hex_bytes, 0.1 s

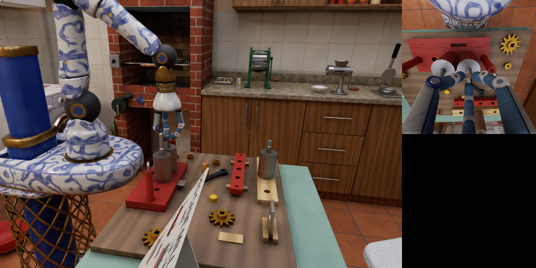R -105 319 836, 1 100 1, 67 -1 74, 15, tips 0 -17 147, 13 7 147, -12 7 146. Base. Camera 496, 0 35 94, 100 -1 0

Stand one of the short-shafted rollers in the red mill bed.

75E8907867F481681EC188007DE8068238188047CA81C806800800800
